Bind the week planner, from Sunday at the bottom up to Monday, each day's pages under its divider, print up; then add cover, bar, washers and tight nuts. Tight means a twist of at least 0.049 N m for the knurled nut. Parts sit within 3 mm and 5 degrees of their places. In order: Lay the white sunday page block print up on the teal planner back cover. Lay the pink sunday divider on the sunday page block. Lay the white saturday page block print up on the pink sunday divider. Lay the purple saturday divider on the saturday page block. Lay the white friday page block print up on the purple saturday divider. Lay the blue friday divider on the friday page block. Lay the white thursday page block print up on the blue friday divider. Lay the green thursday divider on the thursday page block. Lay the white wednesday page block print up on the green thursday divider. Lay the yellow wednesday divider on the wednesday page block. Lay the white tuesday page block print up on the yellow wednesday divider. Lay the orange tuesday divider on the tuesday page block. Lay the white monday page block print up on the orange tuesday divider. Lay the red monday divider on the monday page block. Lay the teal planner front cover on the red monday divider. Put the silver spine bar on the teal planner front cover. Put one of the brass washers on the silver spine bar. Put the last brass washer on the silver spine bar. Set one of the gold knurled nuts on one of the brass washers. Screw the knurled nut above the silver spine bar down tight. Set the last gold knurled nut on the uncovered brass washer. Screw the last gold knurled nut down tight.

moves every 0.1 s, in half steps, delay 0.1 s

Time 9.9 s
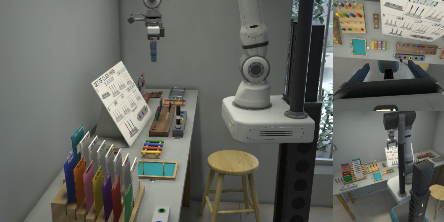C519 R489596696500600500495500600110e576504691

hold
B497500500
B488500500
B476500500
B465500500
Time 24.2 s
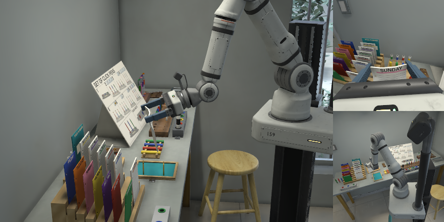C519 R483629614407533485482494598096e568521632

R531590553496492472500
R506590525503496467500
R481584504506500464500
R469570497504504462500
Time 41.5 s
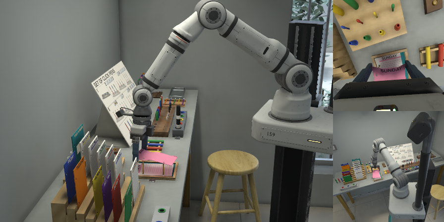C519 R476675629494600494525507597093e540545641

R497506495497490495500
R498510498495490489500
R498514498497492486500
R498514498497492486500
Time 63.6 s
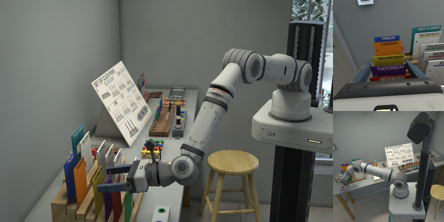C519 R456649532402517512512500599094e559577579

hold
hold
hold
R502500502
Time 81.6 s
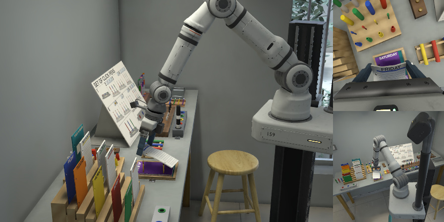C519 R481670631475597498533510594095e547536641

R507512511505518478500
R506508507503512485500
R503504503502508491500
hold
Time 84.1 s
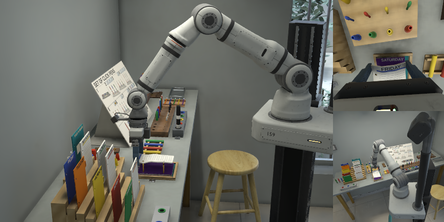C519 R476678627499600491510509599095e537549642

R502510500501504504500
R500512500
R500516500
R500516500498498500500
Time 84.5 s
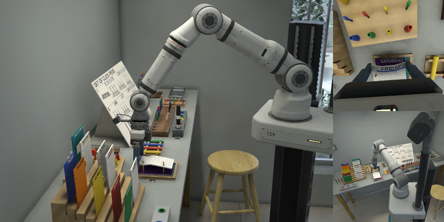C519 R476680627496600492511509599095e537550641

R500510500
R500504500
hold
hold
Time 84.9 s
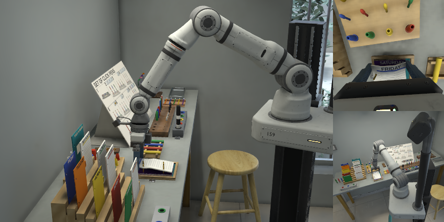C519 R475683627496599491510510599095e536551642

R500498500500500500515
hold
hold
hold
hold
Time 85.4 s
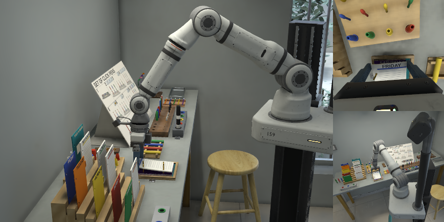C519 R475683627496599491510510599105e536551641

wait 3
R500498502
R501496504
R500488498498498502500
R498478490497498507500
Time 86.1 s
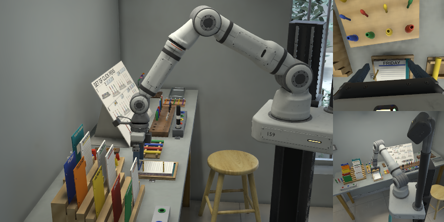C519 R475682628496599491510510599110e536551642

R495460479495498515500
R490440467493498522500
R488424458492496528500
R486416448493496532500
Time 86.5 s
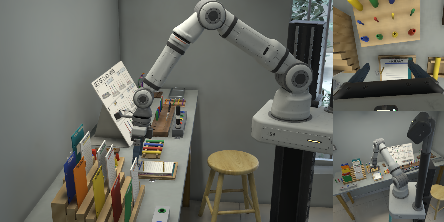C519 R474674624486598487507514599110e541544641

R484416440494496536500
R481422435496494536500
R479430427498492535500
R477438417498492537500
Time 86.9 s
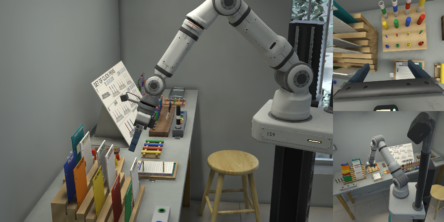C519 R471656611462591482499519598110e552532637

R475446407500492537500
R473452401502494534500
R472456398504496534500
R472460398506496534500
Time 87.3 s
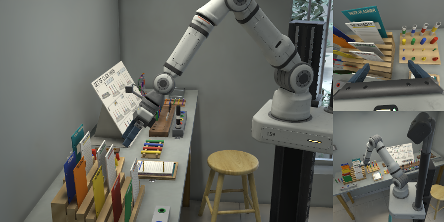C519 R465645592440578480489517598110e558529628

R470462398506498534500
R467466401506502534500
R465470401506504536500
R461472402508508535500
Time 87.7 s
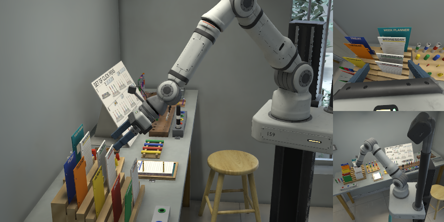C519 R459637570423562482485509598110e560534615

R458474407508512533500
R458478413508516533500
R457484420505520532500
R458488425502522528500
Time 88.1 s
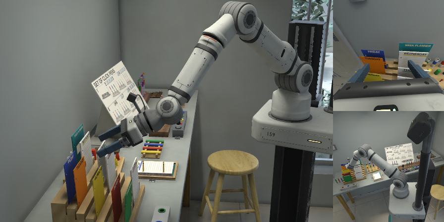C519 R450631550409541493492500600110e558546600

R463492437500522525500
R470494451499520521500
R481496470497514515500
R488496482498506509500
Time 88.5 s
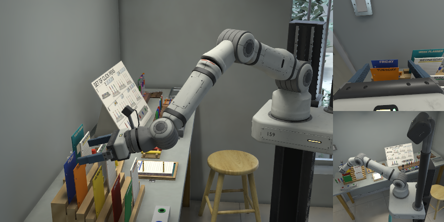C519 R443630537403525509509499600110e555566588

R494496493499502504500
hold
hold
hold
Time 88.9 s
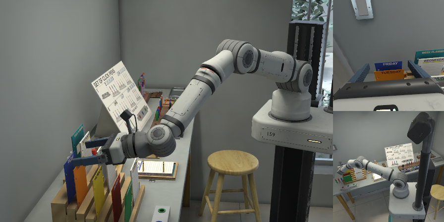C519 R441629534403521512512500599110e555571586

R494504501
R490512500
R480520501
R474522502
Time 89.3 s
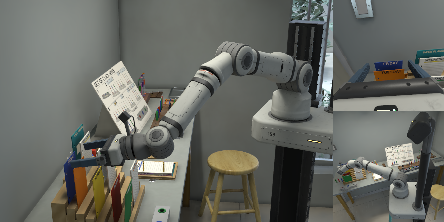C519 R440631534403521512512500599110e554573586

R468518503
R468510503
R474506504
R482504504
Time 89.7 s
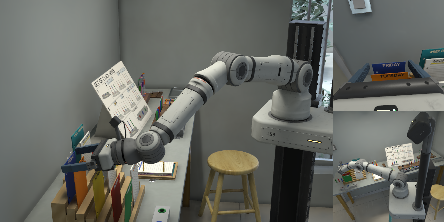C519 R433634535403521512512500599110e551580586

R492500502
R498500500
hold
R500500500500500500484
hold
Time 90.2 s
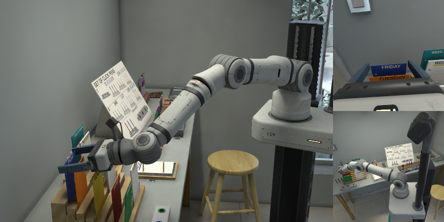C519 R431635535403521512512500599110e550583586

hold
hold
hold
hold
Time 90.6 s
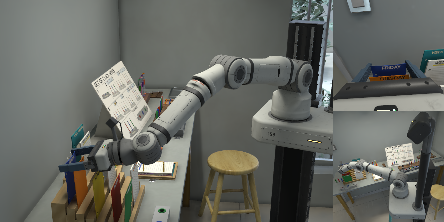C519 R431635535403521512512500599094e550583586

hold
hold
R500488500
R500474500
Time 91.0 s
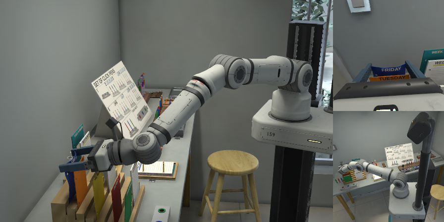C519 R431635535403521512512500599094e550583586

R500456502
R498438502
R496418501
R496404501500502498500
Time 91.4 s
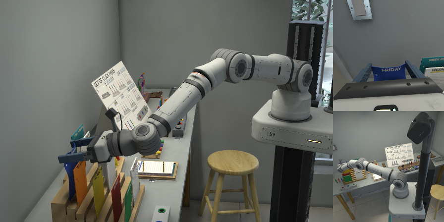C519 R431626535403521512512500599094e550577587

R496394501
R499394506502500500500
R512408526508500498500
R528430551512500497500
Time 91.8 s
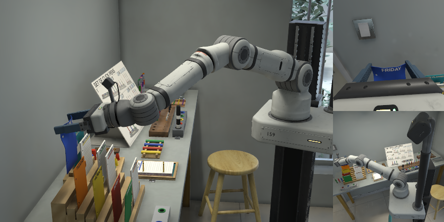C519 R430605535403521512513499599094e553567590

R545466572516498498500
R555500586518498498500
R556516592518496498500
R556518592516496498500
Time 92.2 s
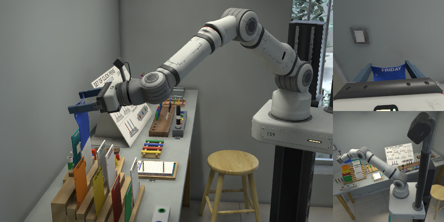C519 R439596549403521513511488599094e559546599

R558520591514494497500
R557520589512494497500
R556520590508494498500
R557522589506494499500
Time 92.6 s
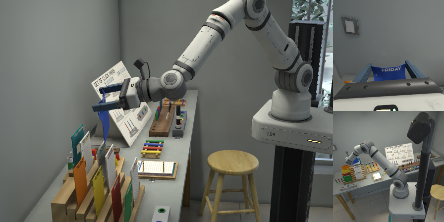C519 R451600569403521511506477597094e566532610

R557526589505492497500
R555530586503490497500
R554536584501490496500
R553544580498490492500
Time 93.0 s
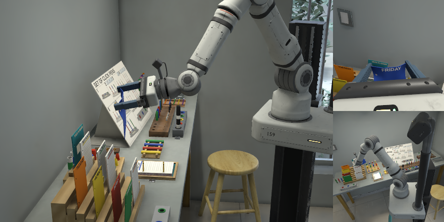C519 R463605588403522505499474597094e572522620

R550552577494488491500
R548562573491486488500
R546572567486486485500
R545576563484486483500
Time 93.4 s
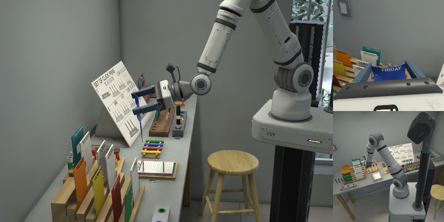C519 R475616604404529495488478597094e573519629

R545578562481488480500
R542580558478490476500
R537588545485494473500
R527596527495498468500
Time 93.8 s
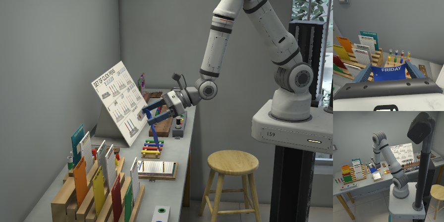C519 R484633618410540482478494597094e566521637

R497590507503500467500
R470576497506502464500
R465558498504506464500
R472542504498512466500
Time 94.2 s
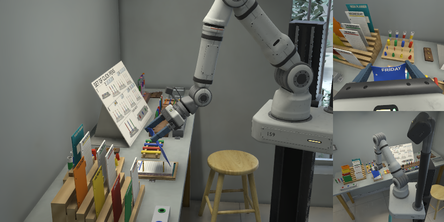C519 R484652621423561481477501597094e557527638

R480530513494516466500
R488524517493520469500
R490522519491522471500
R493522516491522471500
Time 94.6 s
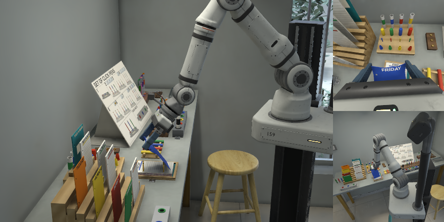C519 R480660623438578487489508599094e554529639

R496522517493522471500
R498522519495522470500
R501522520495522470500
R502520518498524472500
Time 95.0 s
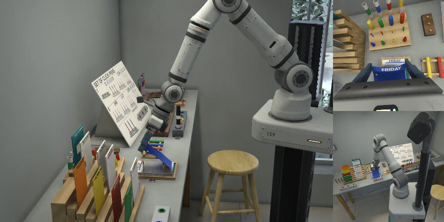C519 R479665627455589491508514599094e552532641

R506520517500524471500
R508520517500524471500
R508518517500524471500
R508518517502522471500
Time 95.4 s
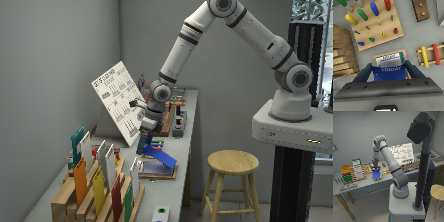C519 R480669630474596496528511595094e548536641

R507514513504520474500
R509512510503516479500
R506508507503512485500
R503506505502508491500
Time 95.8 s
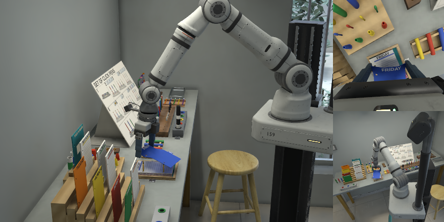C519 R482673633492600501544503590094e543541642

hold
hold
hold
R495500495500492498500
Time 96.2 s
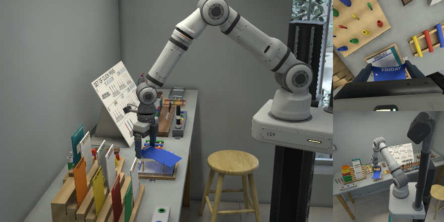C519 R482673634496600502547500588094e542542642

R489502488499484496500
R481504482497474497500
R476504477497468497500
R479504478499472496500
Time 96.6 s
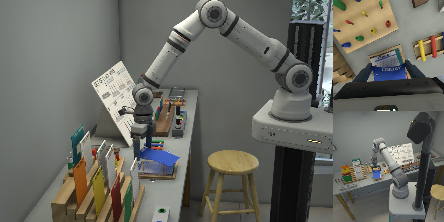C519 R479674631498600500534500594094e541544641

R486504485499478496500
R492506492496484493500
R495508497495490489500
R498514500497492486500
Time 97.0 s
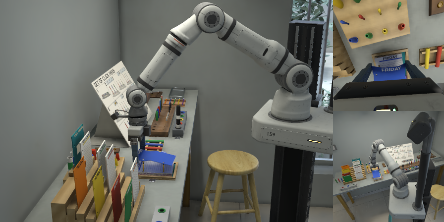C519 R476675628503600499519501598094e538548640

R498514498499492486500
R498510498500492492500
R498506498500492500500
R498502498499492506500
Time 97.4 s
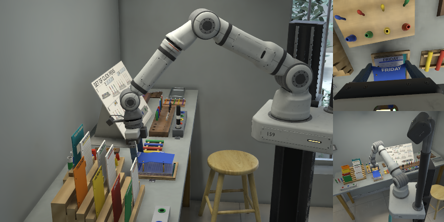C519 R476678628511599498513500599094e535553640

R498502498500492508500
R498506500502496508500
R500510502501502506500
R500510502501504504500
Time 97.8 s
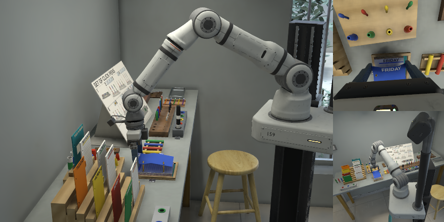C519 R475679628506600499509500600094e535553639

R500512502500504502500
R500518500500500500500
R500520498
R500512498500498500500
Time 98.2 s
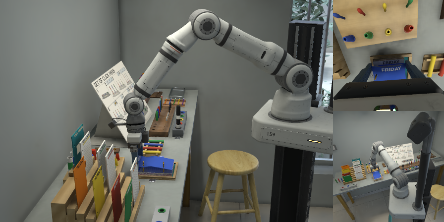C519 R475682628505600499511500599094e535554639

hold
hold
hold
R500500500500500500516
hold
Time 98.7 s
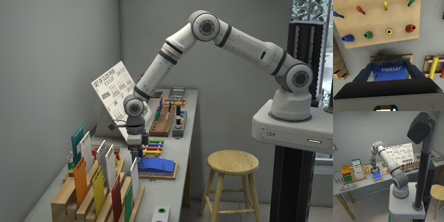C519 R475683628505600499510500600094e534555639

hold
hold
hold
hold
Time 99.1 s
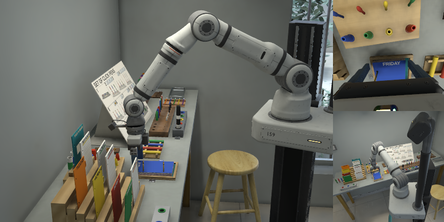C519 R475683628505600499510500600110e534555639

R500496502
R501494504
R498488502498500502500
R497480495495500507500
R495462487493500516500
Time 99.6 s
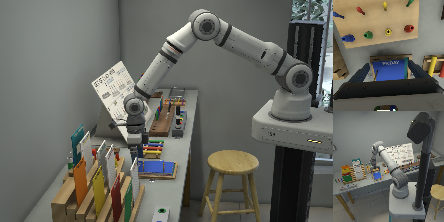C519 R475682628504600499510501600110e535554639

R493444479491502523500
R492428473488502529500
R489422470487500534500
R488424464490500535500
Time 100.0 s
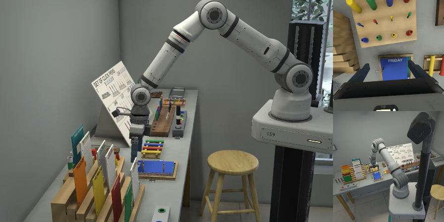C519 R474671624488599492510509599110e542543639

R487428460490500535500
R485436454492500537500
R483444453494500536500
R483452444496500538500
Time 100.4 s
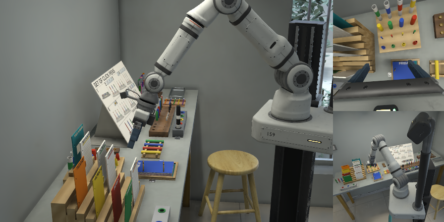C519 R471655615462591486506518598110e553531638

R482460439498498537500
R481466435500500537500
R480470433503502538500
R480474433505502538500
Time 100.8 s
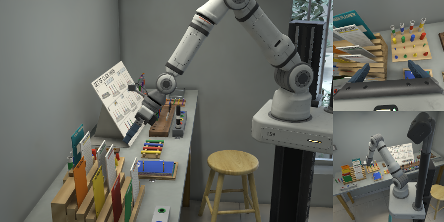C519 R467646603439577484500521598110e558528632

R481476437507502537500
R482478440508504537500
R483480442510506535500
R484482446510508535500
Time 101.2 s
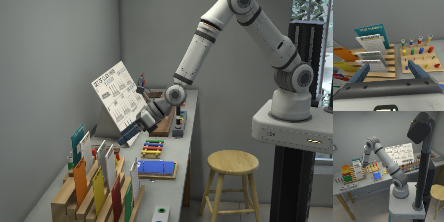C519 R463641589419558489498515599110e559531621

R485486452512512534500
R488488456512514534500
R488490458512514532500
R490492463511512528500
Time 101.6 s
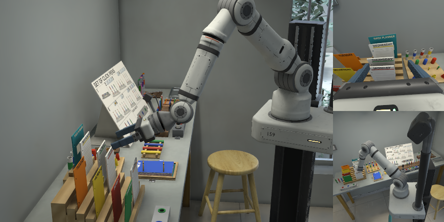C519 R460638578407537500503507600110e558539609

R491492471510512524500
R496494481506510517500
R498498490504506509500
R499498496501502506500
